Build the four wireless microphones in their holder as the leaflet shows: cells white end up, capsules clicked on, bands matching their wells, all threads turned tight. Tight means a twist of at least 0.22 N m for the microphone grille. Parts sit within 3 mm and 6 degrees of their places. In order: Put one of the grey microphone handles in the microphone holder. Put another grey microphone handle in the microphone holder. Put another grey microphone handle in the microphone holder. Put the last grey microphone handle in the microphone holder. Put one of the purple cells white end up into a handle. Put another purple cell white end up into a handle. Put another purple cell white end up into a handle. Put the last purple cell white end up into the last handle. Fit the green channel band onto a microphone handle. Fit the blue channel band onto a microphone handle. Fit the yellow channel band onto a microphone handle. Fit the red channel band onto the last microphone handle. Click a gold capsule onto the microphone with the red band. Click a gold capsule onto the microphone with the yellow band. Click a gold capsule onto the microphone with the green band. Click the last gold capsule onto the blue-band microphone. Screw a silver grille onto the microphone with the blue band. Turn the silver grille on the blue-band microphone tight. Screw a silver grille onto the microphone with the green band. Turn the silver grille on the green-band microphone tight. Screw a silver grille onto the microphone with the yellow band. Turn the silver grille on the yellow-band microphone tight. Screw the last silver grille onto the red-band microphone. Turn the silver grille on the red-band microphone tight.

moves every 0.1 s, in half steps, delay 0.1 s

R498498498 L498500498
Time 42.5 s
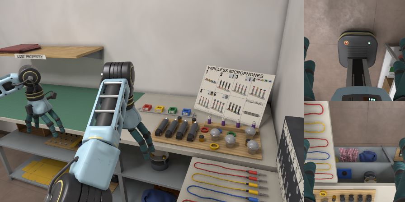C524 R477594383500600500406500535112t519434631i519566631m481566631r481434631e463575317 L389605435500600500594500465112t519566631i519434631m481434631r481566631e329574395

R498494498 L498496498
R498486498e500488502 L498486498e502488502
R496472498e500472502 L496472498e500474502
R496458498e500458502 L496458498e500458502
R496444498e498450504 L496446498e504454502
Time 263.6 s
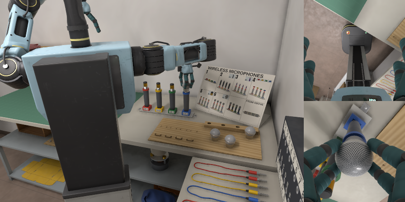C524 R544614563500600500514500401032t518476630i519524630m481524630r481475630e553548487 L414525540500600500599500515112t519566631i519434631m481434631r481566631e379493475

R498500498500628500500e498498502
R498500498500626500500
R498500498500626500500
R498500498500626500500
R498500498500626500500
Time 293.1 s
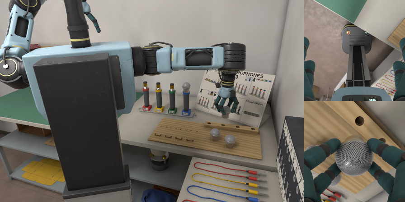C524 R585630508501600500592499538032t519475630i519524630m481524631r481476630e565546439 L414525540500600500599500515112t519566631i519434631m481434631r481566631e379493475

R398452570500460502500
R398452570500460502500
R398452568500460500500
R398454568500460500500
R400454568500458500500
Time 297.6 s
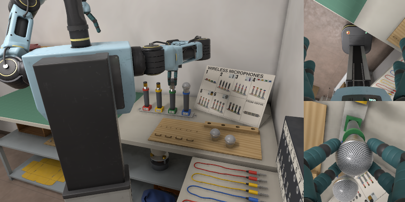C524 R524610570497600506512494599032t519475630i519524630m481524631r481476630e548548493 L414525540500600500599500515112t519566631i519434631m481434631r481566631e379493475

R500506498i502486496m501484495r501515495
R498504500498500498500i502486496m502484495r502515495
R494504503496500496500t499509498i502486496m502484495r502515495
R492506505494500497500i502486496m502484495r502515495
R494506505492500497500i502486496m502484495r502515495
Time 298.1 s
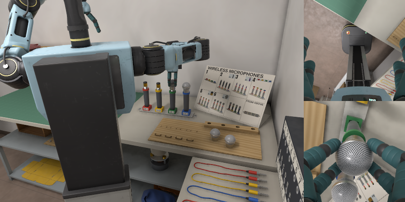C524 R524612570498600505512496599032t519475630i519524630m481524631r481476630e548548494 L414525540500600500599500515112t519566631i519434631m481434631r481566631e379493475

R496506502494500497500i502486496m502484495r502515495
R496506500i502486496m502484495r502515495
R496506498i502486496m502484495r502515495
R496504498500500498500i502486496m502484495r502515495
R498502498i502486496m502484495r502515495
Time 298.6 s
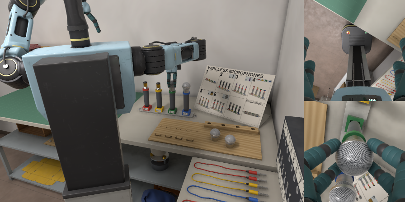C524 R523614571499600501512499599032t518475630i519524630m481525631r481476630e545549497 L414525540500600500599500515112t519566631i519434631m481434631r481566631e379493475

Ri502486496m502484495r502515495
Ri502486496m502484495r502515495
Ri502486496m502484495r502515495
Ri502486496m502484495r502515495
R500502496500508500500i502485496m502483495r502516495
R498502496500544500500i502484495m502483494r502517494
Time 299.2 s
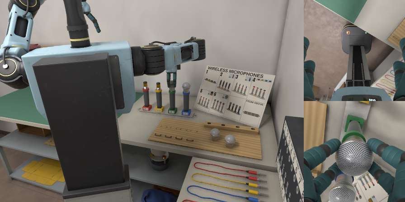C524 R523614571500600501513499599032t518475630i519524630m481525631r481476630e544549498 L414525540500600500599500515112t519566631i519434631m481434631r481566631e379493475

R498502498500584500500t500510497i502484495m502483494r502517494e495498507
R498502498500612500500i502484495m502483494r502517494
R500502498500624500500i502484495m502483494r502517494
R500500498500626500500i502484495m502483495r502516495
R500500498500626500500t499509498i502484495m502482495r502516495
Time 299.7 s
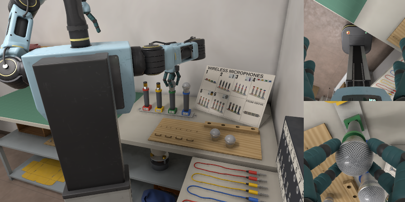C524 R523614571500600500573500568032t519476630i519524630m481525630r481477630e544548498 L414525540500600500599500515112t519566631i519434631m481434631r481566631e379493475

R498502496500626500500i502484495m502483495r502517495
R498502496500626500500i502484495m502482495r502517495e496496504
R498502496500628500500i502484495m502482495r502517495
R500500498500628498500i502484495m502482494r502517494
R498502498500626498500i502484495m502482494r502517494
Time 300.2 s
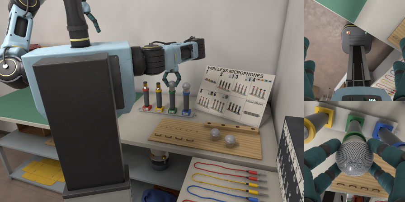C524 R523614571500600500597500478032t518476630i519524630m481525631r481477630e544548498 L414525540500600500599500515112t519566631i519434631m481434631r481566631e379493475

R498502498500626500500i502484495m502483494r502517494
R498502496500626500500i502484495m502482494r502517494
R500502496500626500500i502484495m502482495r502516495
R498502498500626500500i502484495m502483495r502516495
R498502498500626500500i502484495m502483495r502517495
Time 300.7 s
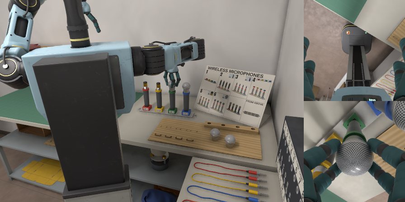C524 R523614571500600500537500407032t518476630i519524630m481524631r481477630e544548498 L414525540500600500599500515112t519566631i519434631m481434631r481566631e379493475

R498502496500628500500i502484495m502482494r502517494e498496502
R498502496500628500500i502484495m502482494r502517494
R498502498500626500500i502484495m502482494r502517494
R498502498498626500500i502484495m502483495r502517495
R498502498498626502500i502484495m502483495r502517495
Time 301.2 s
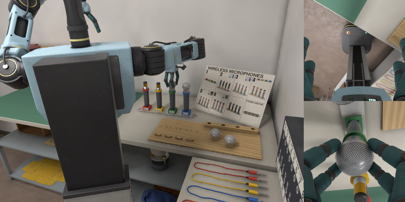C524 R523614571500600500444500417032t518476630i519524630m481524630r481477630e544548498 L414525540500600500599500515112t519566631i519434631m481434631r481566631e379493475

R498502496500626502500i502484495m502483495r502517495
R498502496500626500500i502484495m502483495r502517495
R498502496500626500500i502484495m502483494r502517494
R498502498500628500500i502484495m502483494r502517494e496496504
R498502498500628500500i502484495m502483494r502517494
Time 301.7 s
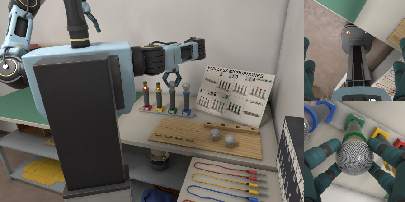C524 R523614571500600500400500500032t518476630i519524630m481524630r481477630e544548498 L414525540500600500599500515112t519566631i519434631m481434631r481566631e379493475

R498500498500626502500i502484495m502483495r502517495
R498502498500618502500t500507498i502488496m502487496r502513496
R500502498500578502500t500502500i501496499m501495499r501504499
R498502496500528500500t500499500i500501500m500501500r500499500
R498502496500464500500t500497500i500503500m500503500r500497500
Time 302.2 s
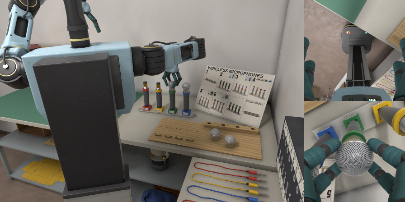C524 R523614571500600500431499572033t519475630i519524630m481525630r481476630e544548498 L414525540500600500599500515112t519566631i519434631m481434631r481566631e379493475

R498502498500416500500t500496500i500504500m500504500r500496500
R500500498500386500500
R498496498500378500500
R498496496502376500500
R498498496502374500500i500502500m500501500r500499500e498496502
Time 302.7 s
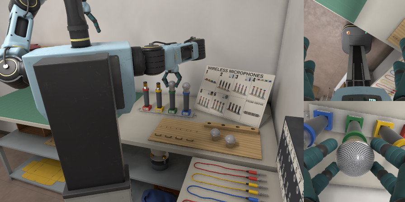C524 R523615572499600500401499511041t519471630i519528630m481529631r481472630e544548498 L414525540500600500599500515112t519566631i519434631m481434631r481566631e379493475

R498498496500374500500t500499500m500501500r500498500
R498498498500374500500r500498501
R500498498500374500500t500498501i500502501m500501501
R498498498500374500500
R498498496500376500500
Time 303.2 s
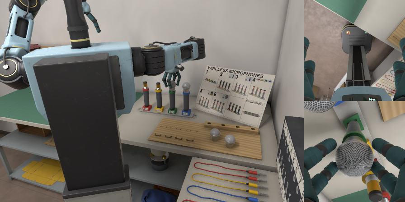C524 R523615571499600499435499424045t519469631i519531631m481530631r481470631e544548498 L414525540500600500599500515112t519566631i519434631m481434631r481566631e380493475

R498498496502376500500m500501500
R498498496502376500500
R500498498502374500500
R498498498500374500500e494494505
R498498498500374500500
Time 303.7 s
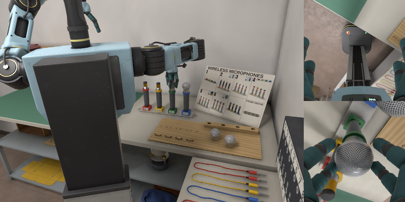C524 R523615571500600499526499404047t519469631i519531631m481531631r481469631e544549498 L414525540500600500599500515112t519566631i519434631m481434631r481566631e380493475

R498498496502376500500
R500498496502376500500
R500498496502376500500
R498498496500374500500
R498498498500374500500
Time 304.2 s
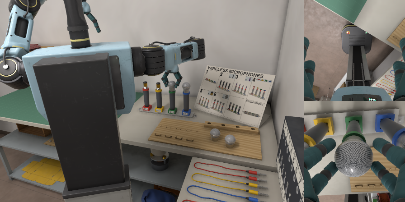C524 R523615571500600500594500467047t519469631i519531631m481531631r481469631e544548498 L414525540500600500599500515112t519566631i519434631m481434631r481566631e379493475

R498498498500374500500
R498498498502374500500
R498498496502376500500
R500498496500376500500e496496504
R500498496500376500500
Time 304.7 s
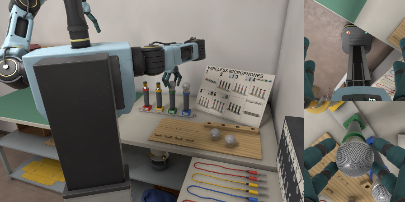C524 R523615571501600500580499560047t519469631i519531631m481531631r481469631e544549498 L414525540500600500599500515112t519566631i519434631m481434631r481566631e379493475

R498498498500374500500
R498498498500380500500t500506500i500494500m500494500r500506500
R498498498500412500500t500502500i500497500m500498500r500502500
R500498498500448500500t500506498i500491498m500491498r500509498
R500498496500476500500t500505500i500494500m500495500r500505500
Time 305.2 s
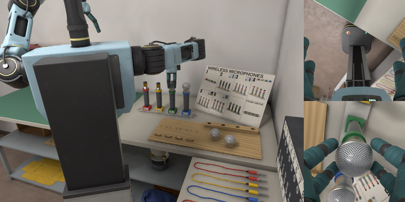C524 R523615571500600500508500600040t519472631i519528631m481529631r481472631e544549498 L414525540500600500599500515112t519566631i519434631m481434631r481566631e379493475

Ri500495500m500495500
Rt500501500i500497500r500502500
R498498498t500505498i500489497m500490497r500510497
Rt500510496i500481493m500482494r500518494
R498498498502508500500t500512496i500480493m500481493r500519493
R498496496502544500500t500511497m500482494r500519494
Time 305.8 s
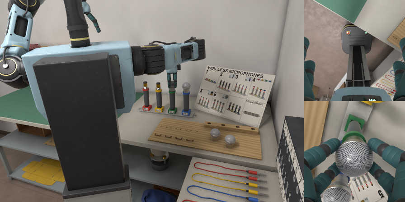C524 R523615571500600500501500600033t519475630i519524631m481524631r481476631e544549498 L414525540500600500599500515112t519566631i519434631m481434631r481566631e379493475

R498496496500586500500
R498496496500616500500
R498496498500626500500
R498496498500628500500e496494502
R498496496500628500500
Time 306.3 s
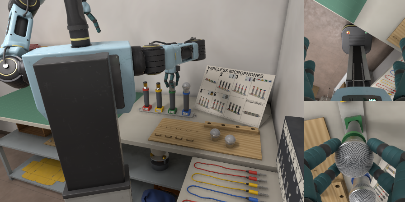C524 R523615571500600500560500580032t519476630i519524631m481524630r481476630e544549498 L414525540500600500599500515112t519566631i519434631m481434631r481566631e379493475

R498496496500626500500
R498496496500626500500
R498496498500628498500
R498496498500628498500
R498496496500628498500
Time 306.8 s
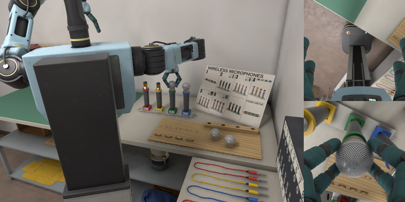C524 R523615571500600499600500494032t519476630i519524631m481524630r481476630e544549498 L414525540500600500599500515112t519566631i519434631m481434631r481566631e379493475

R498496496500628500500
R498496496500628500500
R498498496500628500500e496494504
R498498496500628498500
R498496496500628498500
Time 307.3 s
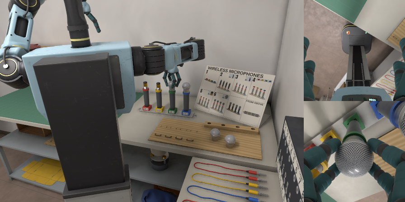C524 R523615571500600499550499413032t519476630i519524631m481524630r481476630e543549498 L414525540500600500599500515112t519566631i519434631m481434631r481566631e379493475

R498496498500626500500
R500496498500626500500
R500496496500628500500
R498496496500628500500
R498496496500628500500
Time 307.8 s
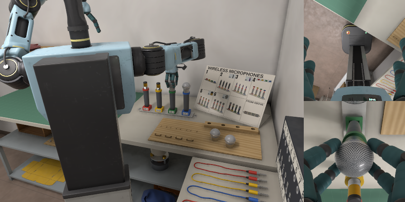C524 R523615571499600499455499411032t519476630i519524631m481524630r481476630e544548498 L414525540500600500599500515112t519566631i519434631m481434631r481566631e379493475

R498496496500628500500
R498496496500628500500
R498496496500628500500e496496504
R498496498500628500500
R498496498500628500500
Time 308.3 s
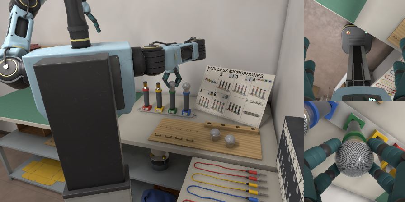C524 R523615571500600500401500489032t519476630i519524631m481524630r481476630e544549498 L414525540500600500599500515112t519566631i519434631m481434631r481566631e379493475

R498496496500628500500
R498496496500620502500t500508498i500486496m500487496r500514496
R500496496500578502500t500503500i500495499m500495499r500505499
R500496496500526500500t500499500i500501500m500501500r500499500
R498498496500462500500t500497500i500503500m500503500r500497500
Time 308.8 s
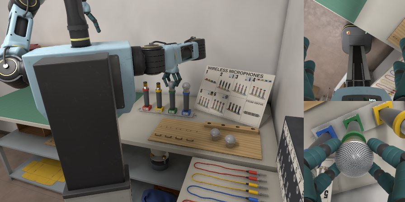C524 R523615571499600501430499571033t519475630i519524631m481524630r481476630e544548498 L414525540500600500599500515112t519566631i519434631m481434631r481566631e379493475

R498498496500414500500t500496500i500504500m500504500r500496500
R498498498500386500500
R500498498500378500500r500498500e496496502
R498498498502376500500
R498498496502374500500t500499500i500502500m500502500r500498500
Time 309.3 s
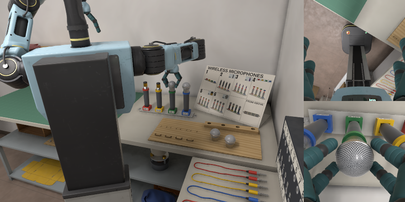C524 R523615571499600500402499521041t519471630i519529631m481528631r481471631e544548498 L414525540500600500599500515112t519566631i519434631m481434631r481566631e379493475

R498498496500374500500t500498500
R500498496500374498500m500502500
R498498498500374498500
R498498498502374500500i500501500
R498498498500376500500
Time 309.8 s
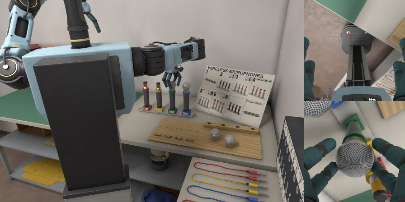C524 R523615571499600499428499430045t519469630i519530631m481530631r481470631e544549498 L414525540500600500599500515112t519566631i519434631m481434631r481566631e380493475

R498498496500376500500e496494502
R498498496500376500500
R498496496502374500500
R498498498502374500500
R500498498500374500500
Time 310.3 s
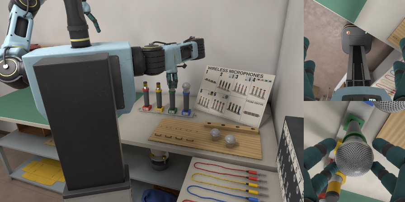C524 R523615571500600499517499401045t519469630i519531631m481530631r481470631e543548498 L414525540500600500599500515112t519566631i519434631m481434631r481566631e379493475

R498498498500376500500
R498498498500376500500
R498498496502376500500
R500498496502374500500
R500498496500374500500
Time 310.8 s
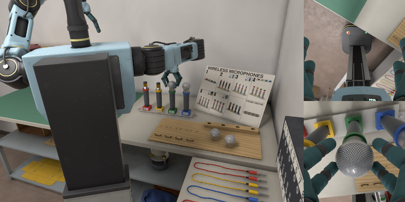C524 R523615572500600499591499458045t519469630i519531631m481530631r481470631e543549498 L414525540500600500599500515112t519566631i519434631m481434631r481566631e379493475

R498498496500374500500
R498498498500376500500e498496500
R498498498500376500500
R498496498500374500500
R498496496500374500500
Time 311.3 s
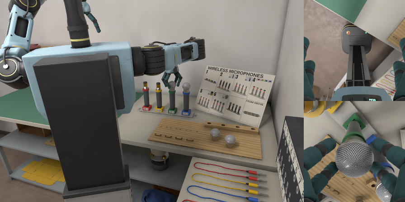C524 R523615571501600500586499552045t519469630i519531631m481530631r481470631e544549498 L414525540500600500599500515112t519566631i519434631m481434631r481566631e379493475

R500498496500374500500
R500498496500382500500t499505500i500494500m500495500r500505500
R500498498500412500500t499501500i500498500m500498500r500502500
R498498498500448500500t500505500i500491499m500492499r500508499
R498498498500476500500i500495500m500496500r500504500
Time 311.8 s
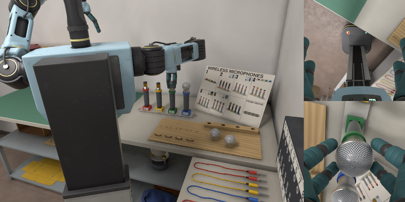C524 R523615571500600500512500599040t519472630i519528631m481528631r481472631e544549498 L414525540500600500599500515112t519566631i519434631m481434631r481566631e379493475

Rm500496500r500504500
Rt500500501i500498500m500499500r500501500
Rt500505499i500490497m500492498r500509498
Rt500510497i500482494m500484495r500517495
R498498496500508500500t500512496i500479493m500481494r500521493
R498498496500544500500r500520494
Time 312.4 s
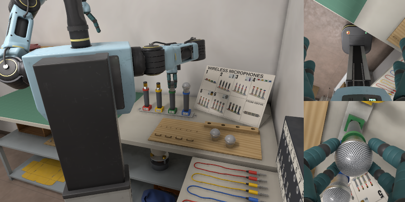C524 R523615571500600500501500600034t519475630i519525631m481523630r481474631e544549498 L414525540500600500599500515112t519566631i519434631m481434631r481566631e379493475

R498498496500586500500m500484495e495494507
R498498496500614500500
R498498498502626500500
R498498498502628500500
R498498498500628500500
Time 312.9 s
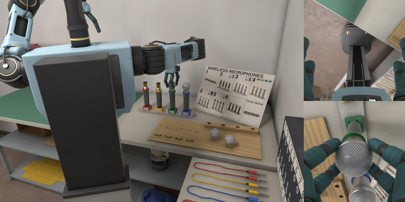C524 R523615571500600500559500581033t519476630i519525630m481523630r481476630e544548498 L414525540500600500599500515112t519566631i519434631m481434631r481566631e379492475

R498498496500628500500
R498498496500628500500
R498498496500628500500
R498498498500628500500
R498498498500628500500e496496502
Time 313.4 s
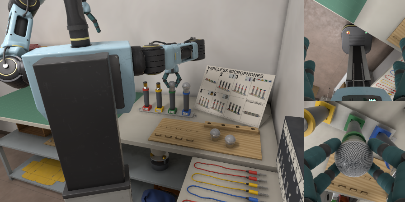C524 R523615571501600500600499494033t519476630i519525630m481523630r481476630e544549498 L414525540500600500599500515112t519566631i519434631m481434631r481566631e379493475

R498498498500628500500
R498498498500628500500
R498498498500626500500
R498498498500626500500
R500498496500628500500
